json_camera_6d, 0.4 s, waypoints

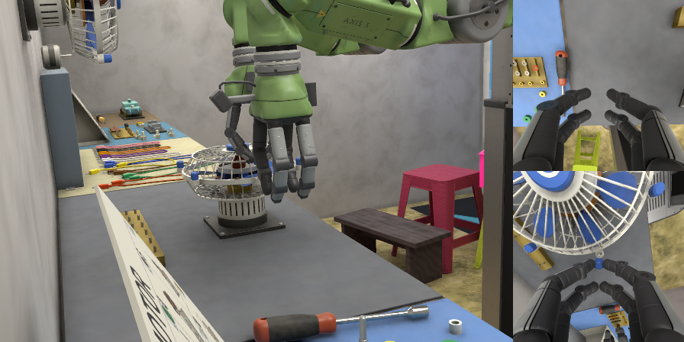R 0 -27 1000, 6 100 5, 100 -6 -4, 10, tips 19 -12 147, 18 14 147, -18 9 145, -18 -8 145. L 38 21 788, 7 97 22, -28 -20 94, 22, tips 19 19 146, 18 -19 147, -18 -19 146, -18 18 147. Base. Camera 355, -7 -97 -22
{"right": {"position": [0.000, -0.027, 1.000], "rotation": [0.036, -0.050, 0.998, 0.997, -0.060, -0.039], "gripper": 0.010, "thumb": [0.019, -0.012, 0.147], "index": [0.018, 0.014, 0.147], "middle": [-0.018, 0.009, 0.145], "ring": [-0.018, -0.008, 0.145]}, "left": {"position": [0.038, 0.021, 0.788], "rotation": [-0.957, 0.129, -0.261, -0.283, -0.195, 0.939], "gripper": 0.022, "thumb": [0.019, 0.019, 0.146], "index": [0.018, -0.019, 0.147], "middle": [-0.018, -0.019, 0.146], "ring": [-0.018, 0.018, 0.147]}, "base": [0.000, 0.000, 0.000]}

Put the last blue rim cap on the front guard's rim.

{"right": {"position": [0.002, -0.007, 1.006], "rotation": [0.035, -0.050, 0.998, 0.997, -0.060, -0.038], "gripper": 0.000, "thumb": [0.019, -0.007, 0.145], "index": [0.017, 0.008, 0.145], "middle": [-0.018, 0.009, 0.144], "ring": [-0.018, -0.008, 0.145]}, "left": {"position": [0.038, 0.021, 0.788], "rotation": [-0.957, 0.129, -0.261, -0.283, -0.195, 0.939], "gripper": 0.021, "thumb": [0.019, 0.019, 0.146], "index": [0.018, -0.019, 0.147], "middle": [-0.018, -0.019, 0.146], "ring": [-0.018, 0.018, 0.147]}, "base": [0.000, 0.000, 0.000]}
